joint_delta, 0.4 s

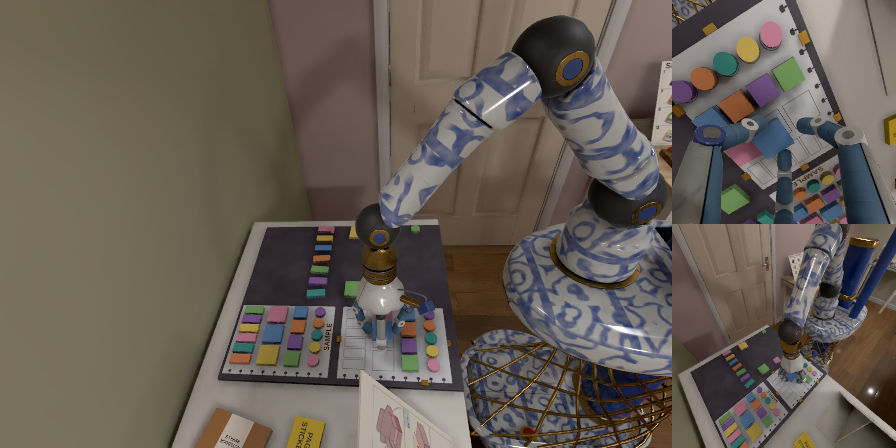R joints -11 32 5 107 13 38 -25, 492 165 44, 0 19 -98, 86 49 10, 41, tips 0 -30 146, 22 13 146, -26 16 146. Torso joints 519. Base. Camera 473 565 715, 14 -72 -68, -99 -9 -11

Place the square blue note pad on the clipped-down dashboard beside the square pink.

R499501503502502492498497t500503500i500500500m502498499 B500500500
